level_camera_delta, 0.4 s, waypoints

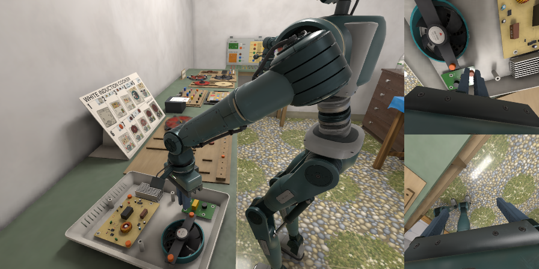R 359 293 1187, 0 100 0, 66 0 75, 110. L -55 447 425, 0 100 1, -65 0 76, 11. Base. Camera 1275, 0 47 88, 100 1 0

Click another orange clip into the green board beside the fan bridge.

R500500500500500500500 L500517501500500500495 B500500500
